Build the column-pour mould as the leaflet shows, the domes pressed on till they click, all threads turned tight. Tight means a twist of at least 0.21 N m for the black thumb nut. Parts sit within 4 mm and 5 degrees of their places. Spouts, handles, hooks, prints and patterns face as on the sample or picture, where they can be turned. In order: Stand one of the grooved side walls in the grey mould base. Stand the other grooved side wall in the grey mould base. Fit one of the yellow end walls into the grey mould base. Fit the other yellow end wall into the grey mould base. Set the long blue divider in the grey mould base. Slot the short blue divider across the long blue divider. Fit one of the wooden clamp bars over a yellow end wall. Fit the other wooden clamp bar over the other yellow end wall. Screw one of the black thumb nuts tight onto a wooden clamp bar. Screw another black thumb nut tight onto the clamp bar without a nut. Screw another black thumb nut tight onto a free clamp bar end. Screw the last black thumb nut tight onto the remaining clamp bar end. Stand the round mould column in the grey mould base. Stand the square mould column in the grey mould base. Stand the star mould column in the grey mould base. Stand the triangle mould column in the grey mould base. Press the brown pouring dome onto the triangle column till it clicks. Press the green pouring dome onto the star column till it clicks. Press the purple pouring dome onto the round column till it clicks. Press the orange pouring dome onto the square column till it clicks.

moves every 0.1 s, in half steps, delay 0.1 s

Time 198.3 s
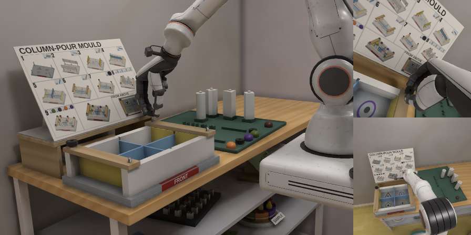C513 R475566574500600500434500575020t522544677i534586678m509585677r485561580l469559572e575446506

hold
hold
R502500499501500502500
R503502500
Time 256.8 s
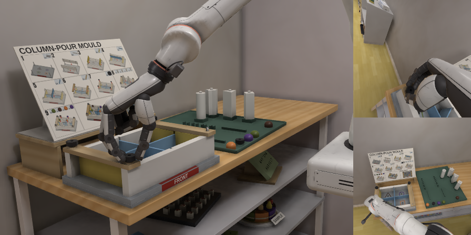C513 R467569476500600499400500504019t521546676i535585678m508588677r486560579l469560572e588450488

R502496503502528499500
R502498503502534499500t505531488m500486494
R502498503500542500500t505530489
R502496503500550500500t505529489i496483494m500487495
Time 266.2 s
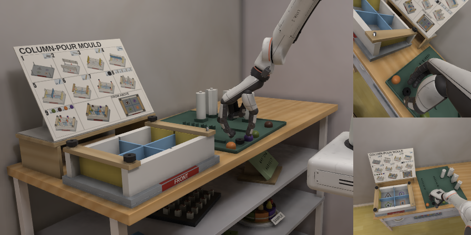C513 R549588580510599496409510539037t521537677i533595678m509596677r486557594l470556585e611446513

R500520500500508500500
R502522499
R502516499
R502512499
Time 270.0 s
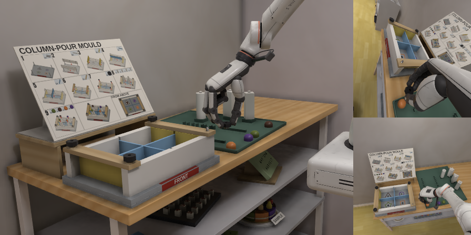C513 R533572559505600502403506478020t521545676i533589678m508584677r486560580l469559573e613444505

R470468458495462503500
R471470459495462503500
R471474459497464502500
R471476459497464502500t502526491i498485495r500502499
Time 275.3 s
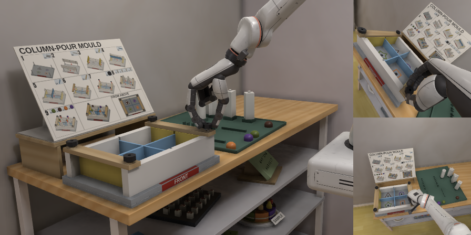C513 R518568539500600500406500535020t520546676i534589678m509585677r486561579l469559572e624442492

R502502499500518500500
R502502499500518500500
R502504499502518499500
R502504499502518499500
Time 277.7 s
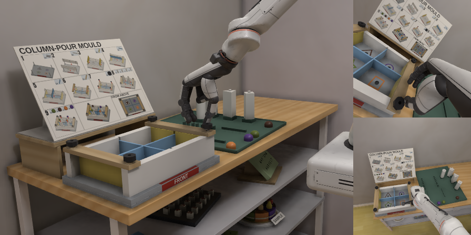C513 R516568548496600503425494566039t520537676i534598678m509598678r486559586l469556579e621442493

R506498439r500499507l501499505
R470500450r500499507
R444502476t504500500r500500503
R440502516t505503500r500500501l500500501
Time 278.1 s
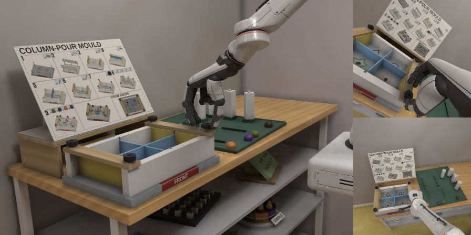C513 R512568539496600504425494566050t520527677i534598678m509598678r486558593l470555584e621442493

R453500548t504508499
R493498563t499511499
R532498556t494509499
R561498523t492503499
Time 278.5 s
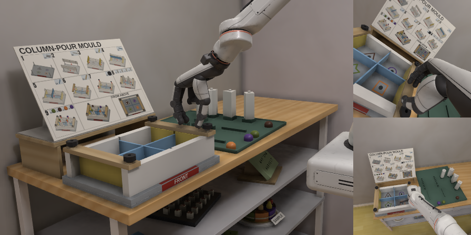C513 R509568549496600503425495566038t527539676i534598678m509598678r486558593l469555584e615443495

R564500487t493499500
R539498455t496497500
R506500439t499494501
R468500452t501495501
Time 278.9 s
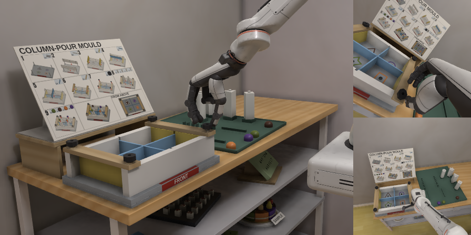C513 R517568542495600504425494566040t515537676i534598678m509598678r486558593l469555584e624442491

R442500477t505497501
R439500514t507502500
R455500547t507510499
R493500563t501514499
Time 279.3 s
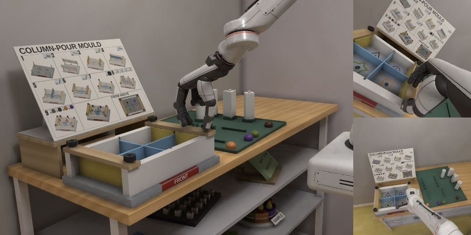C513 R507568543496600504425495566050t527527677i534598678m509598678r486558593l469555584e615443495

R532500558t496512499
R558498527t491506499
R565498488t493500500
R539498455t495498500
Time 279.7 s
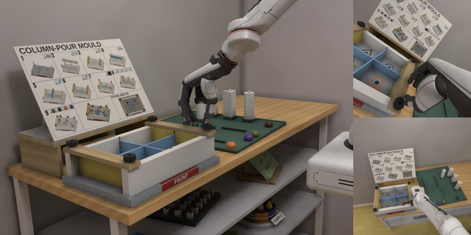C513 R516568548496600503425494566034t521543675i534598678m509598678r486558593l469555584e621442493

R507500441t498494501
R467500450t501494501
R441500473t506496501
R436502514t508502500
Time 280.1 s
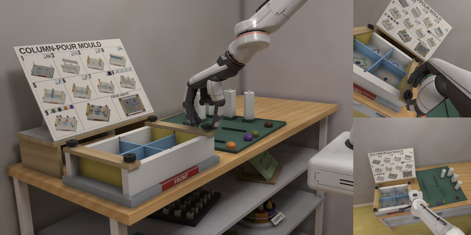C513 R513568539496600504425494566051t516526677i534598678m509598678r486558593l469555584e621442493

R451500549t508509499
R493500566t501513498
R534498559t496510498
R562498525t493504499
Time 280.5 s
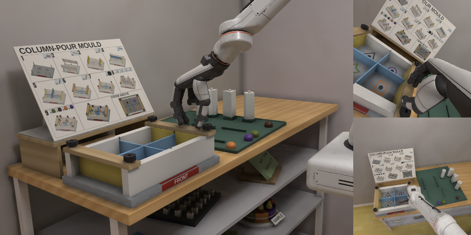C513 R509568549496600503425495566037t527540675i534598678m509598678r486558593l469555584e615443496

R565498488t494499500
R538498453t497497501
R506500437t499495501
R466500448t502495501
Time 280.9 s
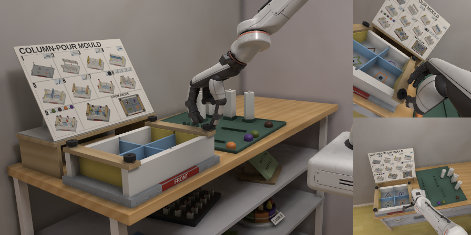C513 R518568542495600504425494566040t516537676i534598678m509598678r486558593l469555584e624442491

R438500475t505497501
R434500515t506502501
R453500551t505508500
R496500567498500501500t500510499
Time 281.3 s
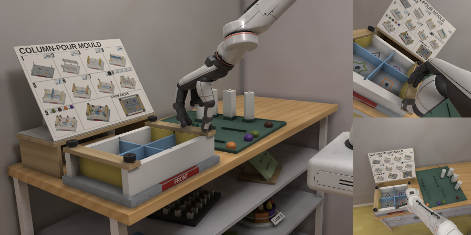C513 R506568543496600504425495566047t527530678i534598678m509598678r486558593l469555584e614443495

R536498561t496507499
R563498527t494502499
R568498489t494498500
R541496454t497497500
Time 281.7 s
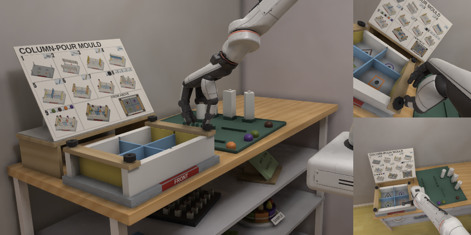C513 R516569549496600503425495566038t522539676i534598678m509598678r486558593l469555584e621442493

R504498436t499496500
R465500447
R438502475t504499500
R436502516
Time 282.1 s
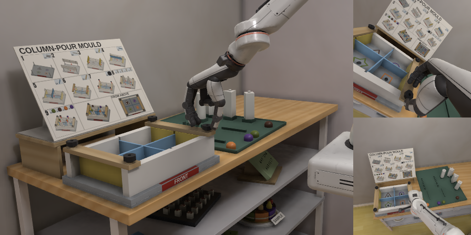C513 R512568539496600504425494566049t519528677i534598678m509598678r486558593l469555584e620442493

R453500551t504507500
R494498568t500509499
R536498561t496508499
R562498525t494503500
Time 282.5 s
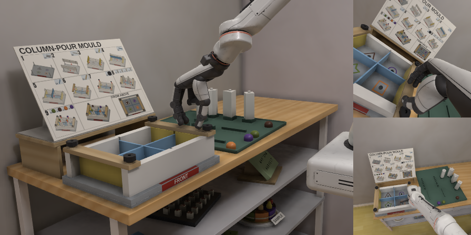C513 R509569549496600503425495566039t525538676i534598678m509598678r486558593l469555584e615443496

R567496487t495500500
R541496451t497498500
R515498435t499496500
R499504454497500492500t501496501
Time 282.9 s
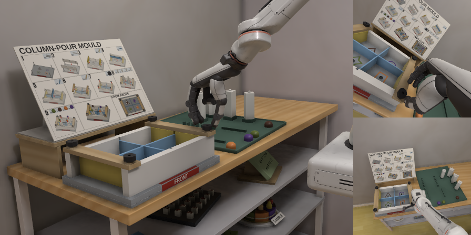C513 R518568542495600504425494566040t519537676i534598678m509598678r486558593l469555584e625442491

R499508481493500490500t502497501
R498506497493500493500
Rt501500500
hold
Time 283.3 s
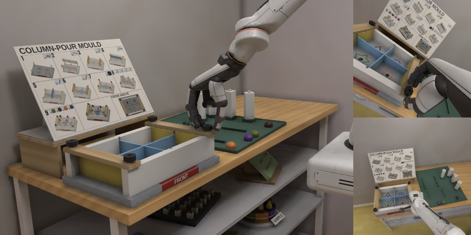C513 R518569539500600500425500566043t521534677i534598678m509598678r486558593l469555584e624442492

hold
R502500499500492500500
R502500499500484500500
R503500500500482500500
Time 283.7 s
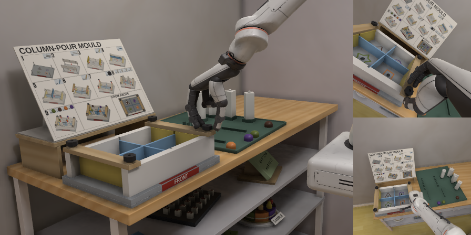C513 R518569539500600500421500561042t521535677i534598678m509598678r486558593l469555584e624442492

R503500500500482500500
R503500498498484501500
R502498499498484501500
R503498500500482500500
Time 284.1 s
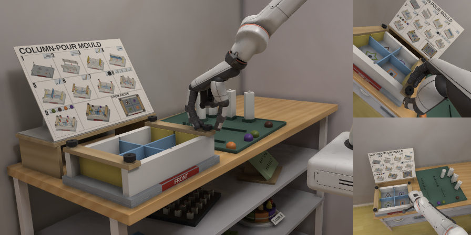C513 R519569539500600500414500551042t521535677i534598678m509598678r486558593l469555584e624442491

R503498500500482500500
R503500500500482500500
R500498500500482500500
R500498500500482500500
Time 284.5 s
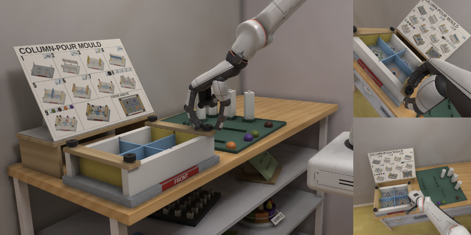C513 R519569539500600500408500539042t521535677i534598678m509598678r486558593l469555584e624442492

R502498499498482501500
R502500499498482501500
R500498500500480500500
R500498500500480500500
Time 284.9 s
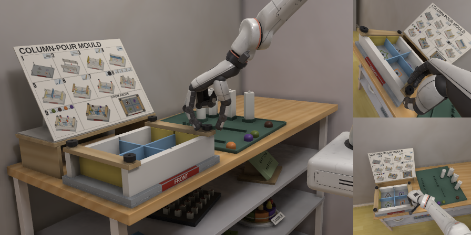C513 R519569539500600500403500526042t521535677i534598678m509598678r486558593l469555584e622442493

R501498502500476500500
R503500500500466500500
R501498502500456500500
R500498503500462503500
